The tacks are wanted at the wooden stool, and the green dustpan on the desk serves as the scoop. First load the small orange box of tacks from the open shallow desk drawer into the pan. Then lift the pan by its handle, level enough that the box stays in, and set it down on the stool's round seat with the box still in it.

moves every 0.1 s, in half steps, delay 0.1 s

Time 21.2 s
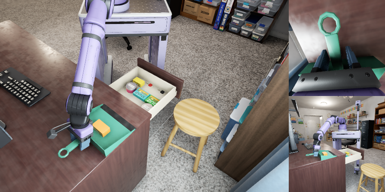C546 R438672349483597481425500566048e458571448

R501498501500500500460
R500498503500500500465
hold
hold
hold
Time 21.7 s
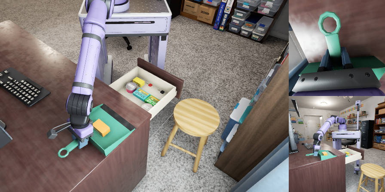C546 R438672349483597481425500566025e459571448

R506474503
R515452508
R543444518
R568452527500504500500
R588456534
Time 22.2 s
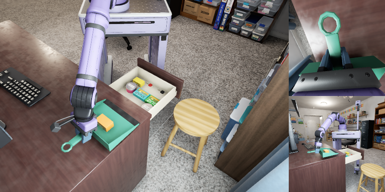C546 R447662352482596480425500567025e467557449

R590466537501504499500
R596474537501504499500
R597480538501504499500
R599484540501504499500
R595490538501504499500
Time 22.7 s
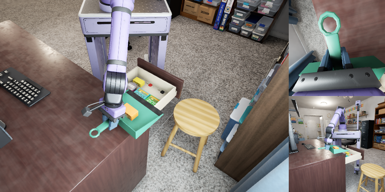C546 R473655362482596481428500569025e486544454

R595496538501504499500
R595500538500504500500
R596506540501504499500
R597512541501504499500
R592518541503504500500
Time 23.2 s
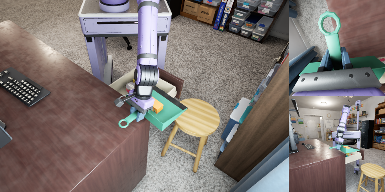C546 R499657372481597482431500572025e504542462

R592522541501504499500
R592528541501504499500
R586534541500504500500
R583542541500504500500
R583546541501504499500
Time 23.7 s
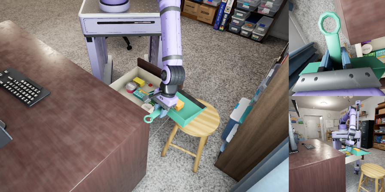C546 R524666383480596483434500575025e521549469

R576550539501504499500
R573554542500504497500
R572558543500504497500
R567560541500504500500
R566564543
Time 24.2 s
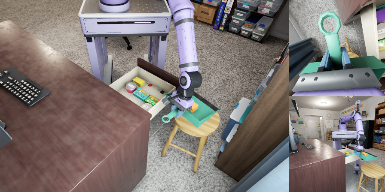C546 R545682394480597484437500578025e532564476

R564566547501502499500
R559566544
R556568544
R556570546
R556570546499502499500
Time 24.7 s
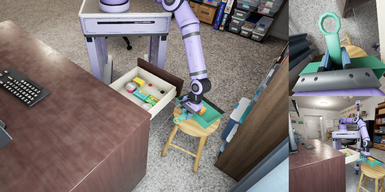C546 R562702406479597484438499579025e540584484

R553570546
R547570546
R532566541
R514558536
R496554531
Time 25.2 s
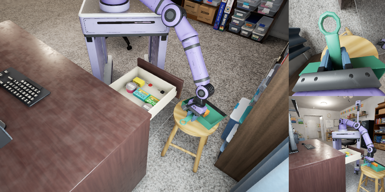C546 R572722418479596484439500579025e540604491

R483550526501500499500
R475544523
R474542521
R475536520
R481528515
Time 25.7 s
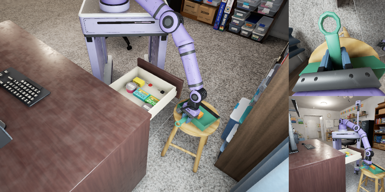C546 R566735424479597484439500579025e539612493

R491512508
hold
hold
R499496501500500500500
hold
hold
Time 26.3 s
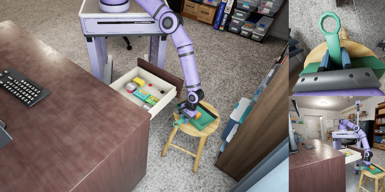C546 R566737425480597484439500579025e539612493

hold
R500498500500500500530
hold
hold
hold
R499490501
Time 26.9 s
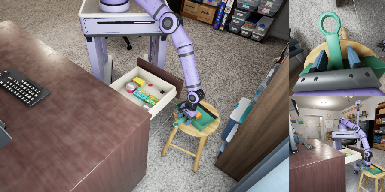C546 R566737425480597484439500579055e539612493

R497470503
R494444505500500500512
R491418511
R486404521500500500520
R482406527
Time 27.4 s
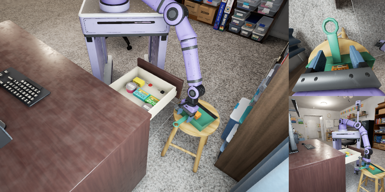C546 R564723426480597484439501579078e547590494

R479416527500500500508
R483436523
R489458515
R495482507
R497496503
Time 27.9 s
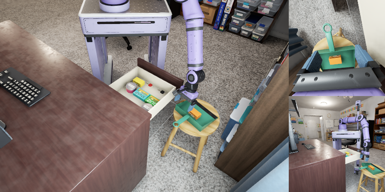C546 R560706432480597484439501579094e551571495

R499498501
hold
hold
hold
hold
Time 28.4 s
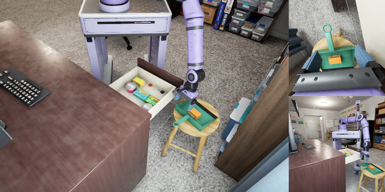C546 R560706432480597484439500579094e551572495

hold
hold
hold
hold
hold
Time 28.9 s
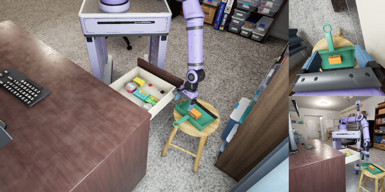C546 R560706432480597484439500579094e551572495

done
